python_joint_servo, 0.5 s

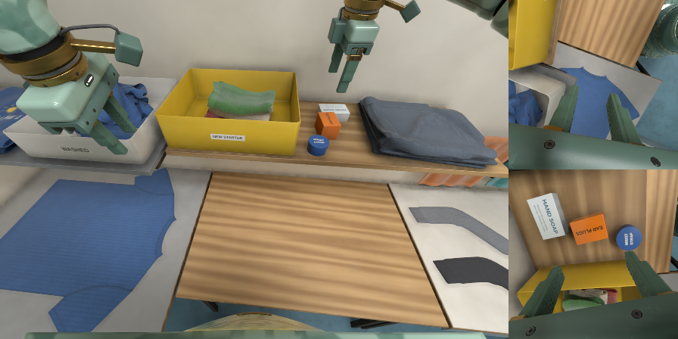R joints 113 21 -102 55 -113 115 85, 583 -200 620, 10 -1 -100, -100 2 -10, 78. L joints 124 56 -97 126 -110 109 -56, 363 221 614, 22 -2 -98, -98 0 -22, 36. Torso joints 539. Base. Head 0 48. Camera 98 0 826, 67 0 -74, 0 -100 0
right.servo_j([1.965, 0.375, -1.779, 0.960, -1.971, 2.007, 1.491])
right.gripper.move(0.078)
left.servo_j([2.169, 0.980, -1.701, 2.199, -1.919, 1.909, -0.982])
left.gripper.move(0.036)
torso.move(0.539)
base.move(0.000, 0.000, 0.000)
head.move(0.000, 0.836)

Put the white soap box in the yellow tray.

right.servo_j([1.965, 0.383, -1.793, 0.933, -1.966, 2.024, 1.448])
left.servo_j([2.192, 1.035, -1.711, 2.282, -1.930, 1.951, -0.971])
